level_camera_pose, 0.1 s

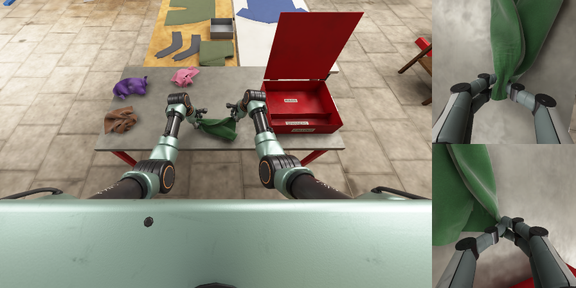R 99 705 531, -23 91 34, 4 -34 94, 0, tips 0 -6 146, 12 3 147, -12 6 147. L -91 715 494, 24 94 23, 3 23 -97, 0, tips 0 5 142, 12 -10 145, -12 -11 145. Base. Head 0 63. Camera 1637, 0 89 45, 100 0 0
R525676383477591534504466594000t500500500i500500500m500500500 L477679373524594523503523403000t500500500i500500500m500500500 B500500500 E500500

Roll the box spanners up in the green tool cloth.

R525677386477589539505461592000t500526484i500479488m500479489 L478680375524594526503526403000t500485492i500515493m500516493
